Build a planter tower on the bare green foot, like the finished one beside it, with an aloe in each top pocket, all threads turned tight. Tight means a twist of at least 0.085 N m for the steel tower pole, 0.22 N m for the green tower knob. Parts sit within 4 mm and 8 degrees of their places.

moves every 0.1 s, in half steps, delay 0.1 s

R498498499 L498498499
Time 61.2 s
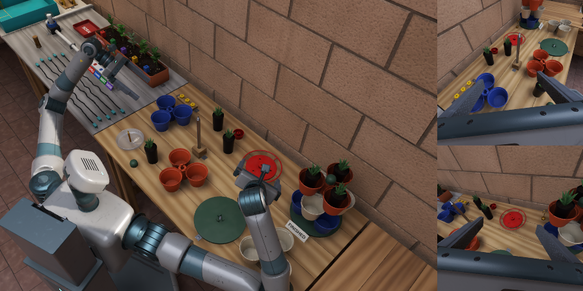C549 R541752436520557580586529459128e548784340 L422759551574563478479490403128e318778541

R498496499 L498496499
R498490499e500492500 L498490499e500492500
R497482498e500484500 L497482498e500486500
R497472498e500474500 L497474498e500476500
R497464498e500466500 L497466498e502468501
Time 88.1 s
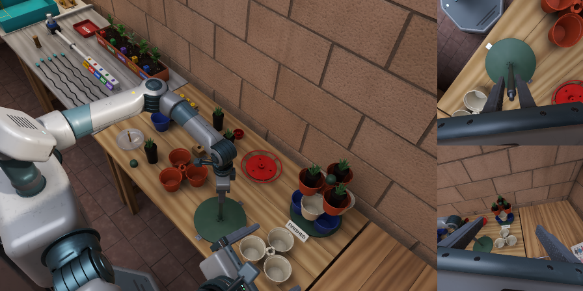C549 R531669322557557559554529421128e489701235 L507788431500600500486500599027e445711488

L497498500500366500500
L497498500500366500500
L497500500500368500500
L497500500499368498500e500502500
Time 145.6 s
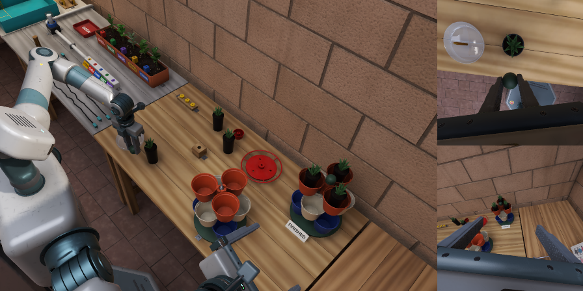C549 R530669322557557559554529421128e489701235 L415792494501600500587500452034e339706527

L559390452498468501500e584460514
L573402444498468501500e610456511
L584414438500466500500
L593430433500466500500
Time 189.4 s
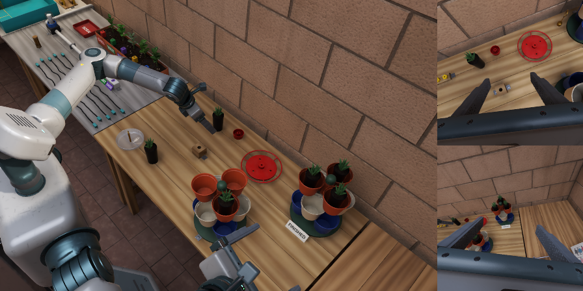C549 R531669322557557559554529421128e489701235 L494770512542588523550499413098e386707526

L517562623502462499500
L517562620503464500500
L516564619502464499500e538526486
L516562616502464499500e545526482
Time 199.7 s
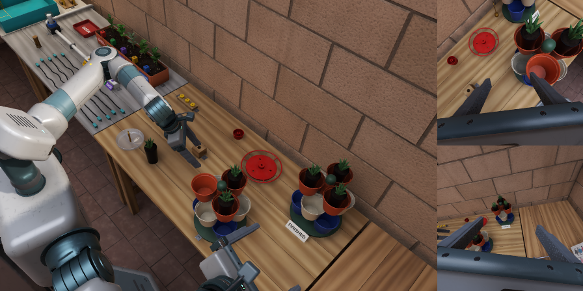C549 R531669322557557560554529421128e489701235 L481763464545589503505500400094e389704525

L402526585500490503500
L401534584500488503504e365512519
L401540581498488504500e366510510
L400542577500488506500e371506504
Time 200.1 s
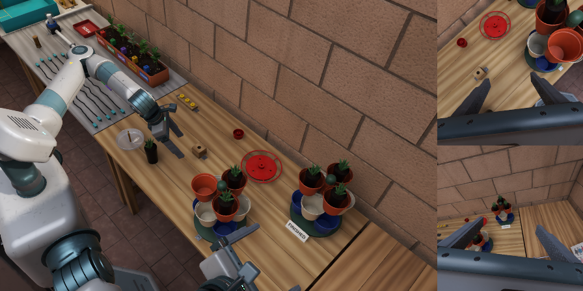C549 R530669322557557560554529421128e489701235 L463768480543590505512500401098e365706529

L400548574500488506500e373508497
L399550569501488504500
L400552568500488503500
L400556565500488503500
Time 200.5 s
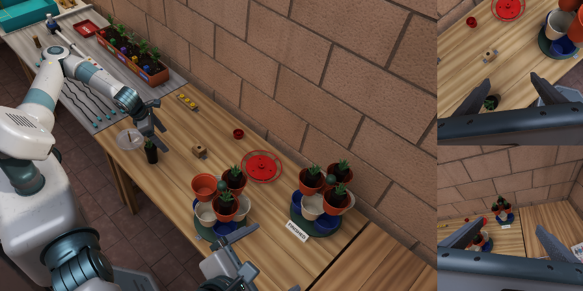C549 R530669322557557560554529421128e489701235 L446777493540591508519500402098e341708527

L401558562498488504500
L404558560498488504500
L414552551500490503500
L430542542500492503500
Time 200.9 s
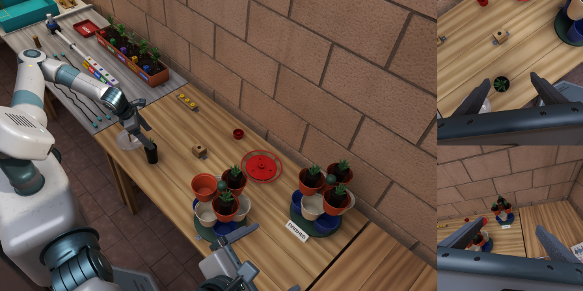C549 R530669322557557559554529421128e489701235 L428787504538592510526499404098e322708522

L457526524
L481510511
hold
hold
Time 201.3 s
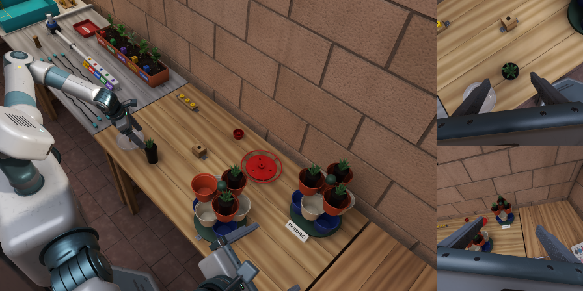C549 R530669322557557559554529421128e489701235 L421792508537593510529499404098e317707520

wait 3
L499498498
hold
hold
L511530501
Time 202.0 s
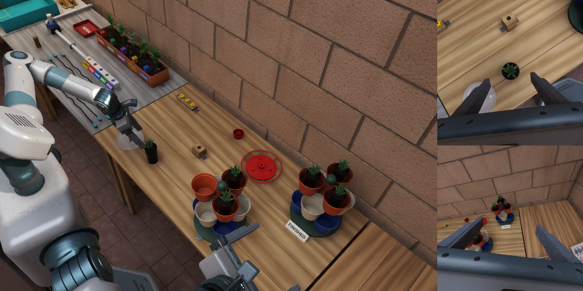C549 R530669322557557559554529421128e489701235 L421792508536593511529500404098e317707520

L524560503502500499491
L534586505
L535590507500500500493e564534519
L529578506500500500500
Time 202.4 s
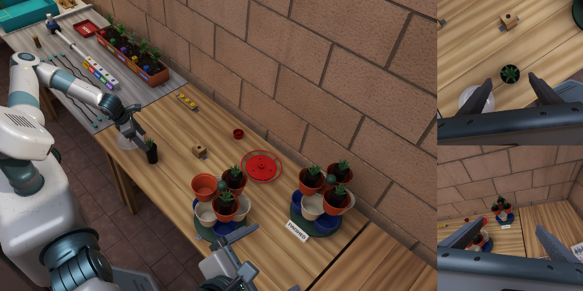C549 R530669322557557559554529421128e489701235 L426803509537592511529500404086e325713523

L524560506
L513534502
L503514500
hold
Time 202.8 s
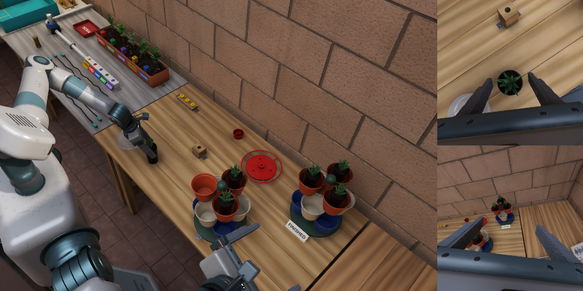C549 R530669322557557559554529421128e489701235 L430813510536592511529500404086e331716524

L497498500500500500468
hold
hold
hold
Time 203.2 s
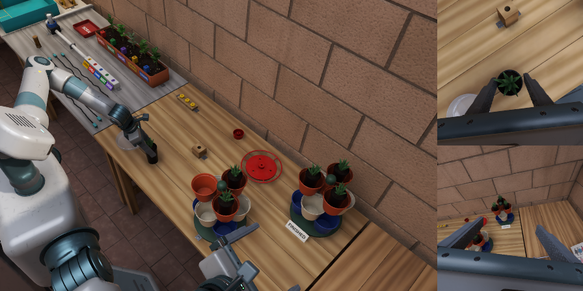C549 R530669322557557559554529421128e489701235 L430813510536593511529500404058e331716524

hold
hold
L503462497
L506426495502504499500
L514390488502508499500
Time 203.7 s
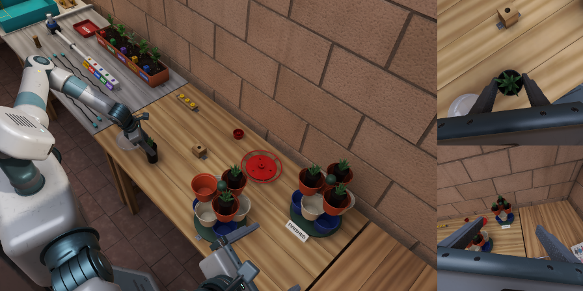C549 R530669322557557559554529421128e489701235 L430808510537592511528500404058e330714524

L521376482500512500500
L529368478500514500500
L532368475500516500500e519464507
L536372471500518500500e528462510
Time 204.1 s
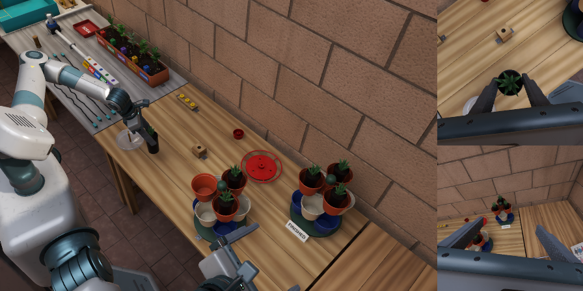C549 R530669322557557559554529421128e489701235 L435785506537592508520501402058e330708525

L541376465500518500500
L547384454500518500500
L555392442500520500500
L563406427500520500500
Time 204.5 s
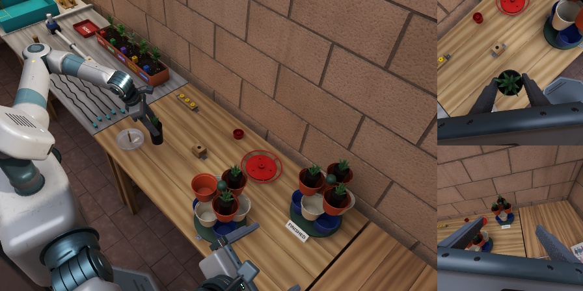C549 R530669322557557559554529421128e489701235 L442767500538592505511501401058e335703526

L568418417500520500500e608466515
L573432407500520500500e624464509
L576444402499518498500e629466502
L578456398499518498500e634472495
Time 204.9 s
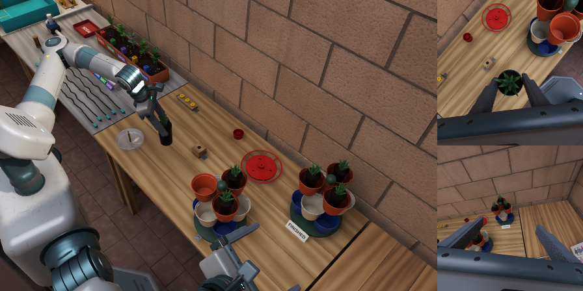C549 R531669322557557559554529421128e489701235 L457751483538593499497501400058e360696529

L578466395499518498500e639476486
L578472395500518500500e640478479
L579478392500518500500e637476471
L579482392499516498500
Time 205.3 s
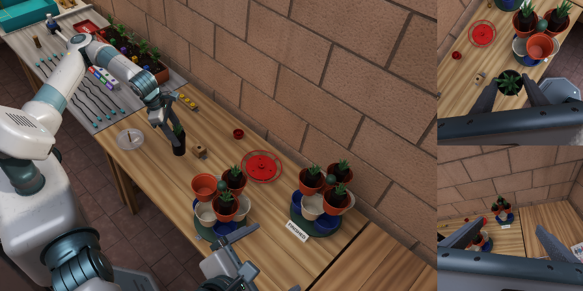C549 R531669322557557559554529421128e489701235 L472746464537593495486500401058e385691526

L577488391500518497500
L577494391500518497500
L576504395499518498500
L565516410499516498500e600506448
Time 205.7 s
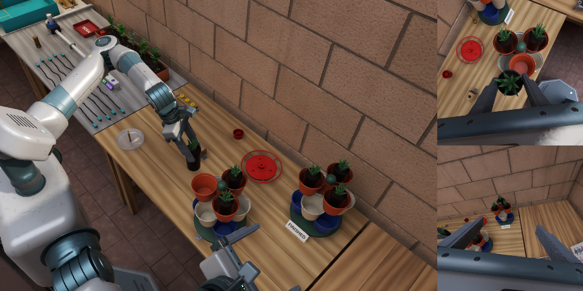C549 R531669321557557559554529421128e489701235 L485745447537593492476501403058e403690520

L549522428499512498500
L527516458
hold
L499500498
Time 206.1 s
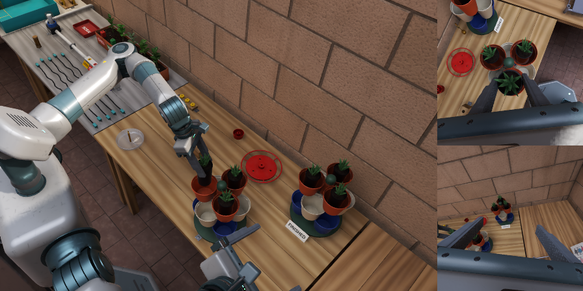C549 R531669321557557559554529421128e489701235 L494749435536593489470500405058e419691511

hold
hold
hold
hold
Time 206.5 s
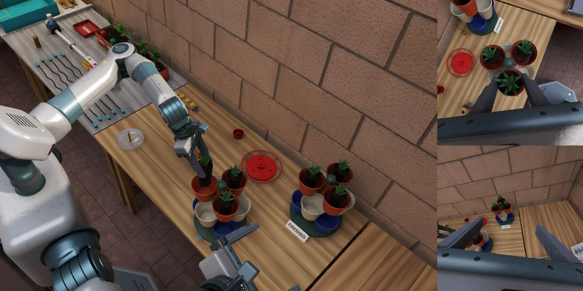C549 R530669322557557559554529421128e489701235 L493749435536592489470500405058e419691511

L496498501
hold
hold
L494528502
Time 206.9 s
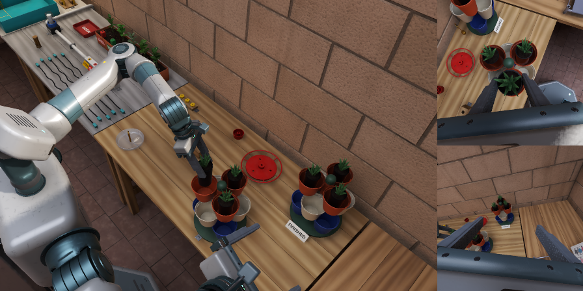C549 R531669321557557559554529421128e489701235 L493749435536593489470500405058e419691512

L494558505
L494586505
L495592504
L496584501
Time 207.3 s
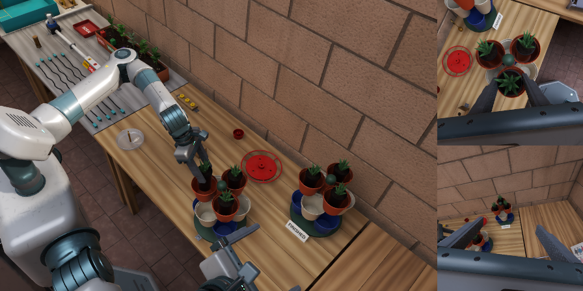C549 R531669322557557559554529421128e489701235 L493760436536593489470500405058e418697512

L496568498e500544500
L497540500e500522500
L497518500
hold
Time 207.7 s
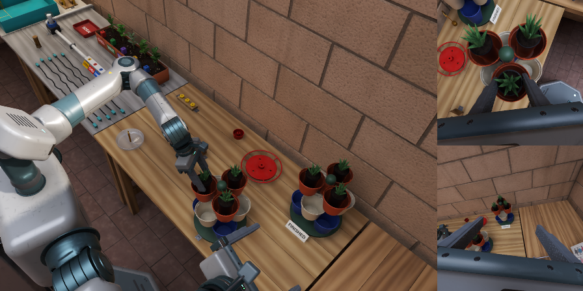C549 R531669322557557559554529421128e489701235 L493771436536592489470500405058e418706512

L496500501
hold
L496500501500502500520
hold
hold
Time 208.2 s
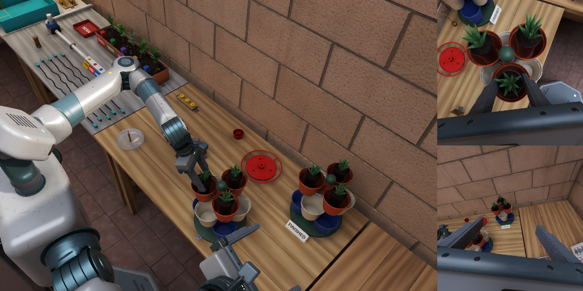C549 R531669321557557559554529421128e489701235 L493771436537592488469500405058e418706512

hold
hold
hold
hold
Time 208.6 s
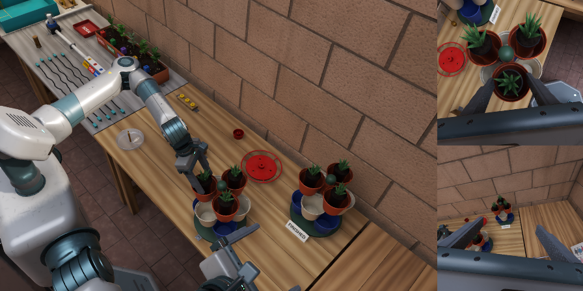C549 R531669322557557559554529421128e489701235 L493772436536592488469500405078e418706512

hold
L487472503
L475446508500500500508
L464418513
L454408514500500500521
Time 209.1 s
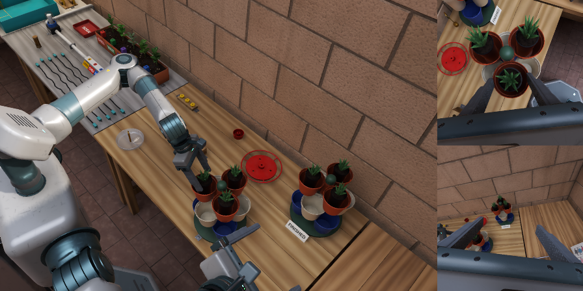C549 R531669322557557559554529421128e489701235 L491766437536592489469500405086e417704513

L448404516
L445410516500500500509e459436517
L449424515
L458440513
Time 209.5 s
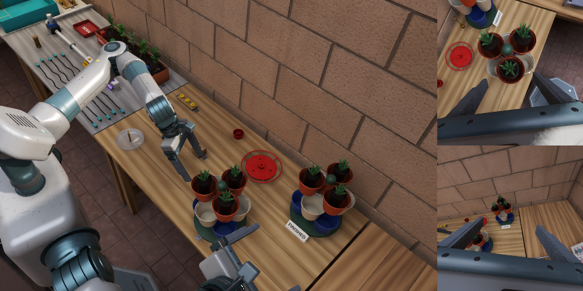C549 R531669322557557559554529421128e489701235 L482750439537592489469501405110e410693517

L472462508
hold
hold
hold
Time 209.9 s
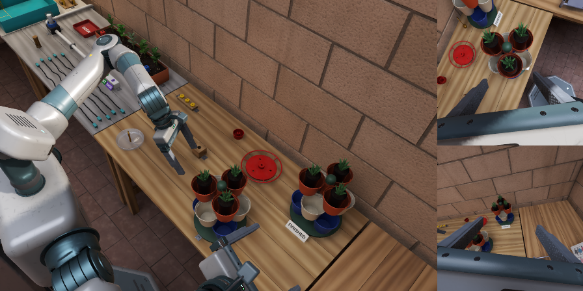C549 R531669322557557559554529421128e489701235 L478744441537592489469500405110e405688518

hold
hold
hold
hold
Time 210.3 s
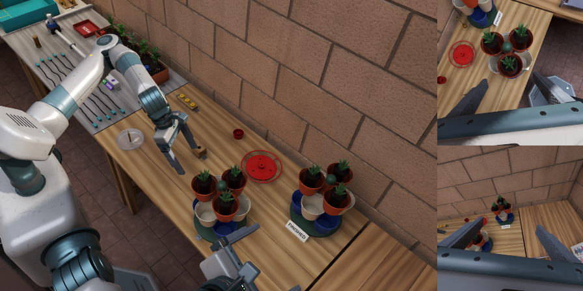C549 R531669322557557559554529421128e489701235 L478744441536592489469500405110e405688518

hold
hold
hold
hold
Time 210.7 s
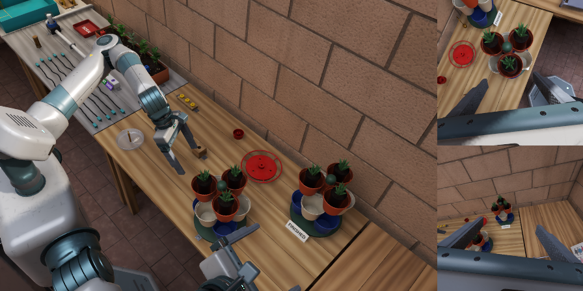C549 R531669322557557559554529421128e489701235 L478744441536592489469500405110e406688518

done
